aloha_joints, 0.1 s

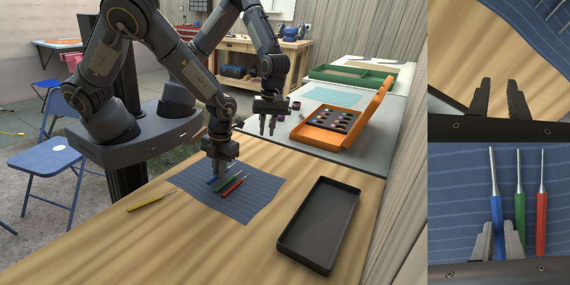R joints -15 53 14 106 -47 42 -24, 407 -11 830, 0 0 -100, 100 0 0, 14. L joints 5 32 11 105 -34 51 -27, 451 197 913, 0 0 -100, -82 -57 0, 22. Torso joints 519. Base. Camera 801 -538 1293, -55 69 -47, 78 63 2
[0.080, 0.557, 0.194, 1.838, -0.599, 0.882, -0.465, 0.20, -0.269, 0.926, 0.250, 1.843, -0.826, 0.729, -0.411, 0.12, 0.519, 0.000, 0.000, 0.000]

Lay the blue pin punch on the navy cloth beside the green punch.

[0.182, 0.528, 0.257, 1.839, -0.623, 0.909, -0.803, 0.20, -0.277, 0.930, 0.240, 1.848, -0.837, 0.718, -0.399, 0.08, 0.520, 0.000, 0.000, 0.000]
